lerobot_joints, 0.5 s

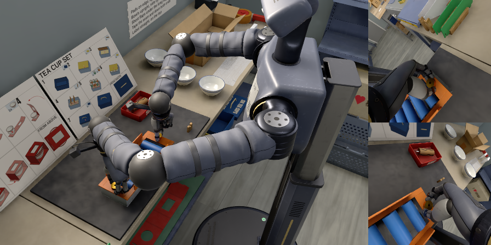R joints 76 14 -96 101 72 -108 172, 435 -37 80, -2 20 -98, 11 -97 -21, 21, tips 16 29 124, 24 65 125, 6 66 125, -10 43 56, -22 42 51. L joints 87 32 -106 82 95 -96 -168, 523 221 79, 16 -13 -98, 77 -60 20, 21, tips 14 -29 125, 24 -65 125, 7 -65 125, -10 -43 56, -22 -42 51. Torso joints 761. Base. Camera 206 921 1055, 10 -73 -68, -99 -17 3
{"right_j1.pos": 76.3, "right_j2.pos": 13.7, "right_j3.pos": -96.0, "right_j4.pos": 100.7, "right_j5.pos": 71.5, "right_j6.pos": -108.4, "right_j7.pos": 171.5, "right_grip.pos": 22, "right_thumb_x.pos": 15.9, "right_thumb_y.pos": 28.9, "right_thumb_z.pos": 124.3, "right_index_x.pos": 23.7, "right_index_y.pos": 64.7, "right_index_z.pos": 125.2, "right_middle_x.pos": 5.8, "right_middle_y.pos": 65.7, "right_middle_z.pos": 124.9, "right_ring_x.pos": -9.8, "right_ring_y.pos": 43.0, "right_ring_z.pos": 55.8, "right_little_x.pos": -21.8, "right_little_y.pos": 41.8, "right_little_z.pos": 50.8, "left_j1.pos": 86.7, "left_j2.pos": 32.1, "left_j3.pos": -106.4, "left_j4.pos": 81.8, "left_j5.pos": 95.1, "left_j6.pos": -96.4, "left_j7.pos": -168.4, "left_grip.pos": 22, "left_thumb_x.pos": 14.2, "left_thumb_y.pos": -28.9, "left_thumb_z.pos": 124.5, "left_index_x.pos": 24.5, "left_index_y.pos": -64.7, "left_index_z.pos": 125.1, "left_middle_x.pos": 6.6, "left_middle_y.pos": -64.9, "left_middle_z.pos": 125.1, "left_ring_x.pos": -10.3, "left_ring_y.pos": -42.5, "left_ring_z.pos": 56.1, "left_little_x.pos": -21.9, "left_little_y.pos": -41.7, "left_little_z.pos": 51.0, "t1.pos": 760.5, "forward.pos": 0.0, "left.pos": 0.0, "turn_left.pos": 0.0}

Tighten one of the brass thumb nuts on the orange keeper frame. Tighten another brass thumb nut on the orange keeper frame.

{"right_j1.pos": 82.9, "right_j2.pos": 21.6, "right_j3.pos": -102.8, "right_j4.pos": 112.0, "right_j5.pos": 60.1, "right_j6.pos": -90.3, "right_j7.pos": 124.5, "right_grip.pos": 33, "right_thumb_x.pos": 15.5, "right_thumb_y.pos": 23.3, "right_thumb_z.pos": 124.5, "right_index_x.pos": 23.7, "right_index_y.pos": 69.9, "right_index_z.pos": 125.3, "right_middle_x.pos": 5.7, "right_middle_y.pos": 70.3, "right_middle_z.pos": 125.1, "right_ring_x.pos": -9.9, "right_ring_y.pos": 43.3, "right_ring_z.pos": 55.7, "right_little_x.pos": -21.4, "right_little_y.pos": 41.8, "right_little_z.pos": 50.7, "left_j1.pos": 84.6, "left_j2.pos": 37.7, "left_j3.pos": -101.2, "left_j4.pos": 80.7, "left_j5.pos": 106.2, "left_j6.pos": -86.4, "left_j7.pos": -124.5, "left_grip.pos": 34, "left_thumb_x.pos": 15.0, "left_thumb_y.pos": -22.3, "left_thumb_z.pos": 124.6, "left_index_x.pos": 23.6, "left_index_y.pos": -70.7, "left_index_z.pos": 125.1, "left_middle_x.pos": 6.6, "left_middle_y.pos": -70.4, "left_middle_z.pos": 125.3, "left_ring_x.pos": -10.3, "left_ring_y.pos": -40.5, "left_ring_z.pos": 59.1, "left_little_x.pos": -21.9, "left_little_y.pos": -41.7, "left_little_z.pos": 54.0, "t1.pos": 761.2, "forward.pos": 0.0, "left.pos": 0.0, "turn_left.pos": 0.0}
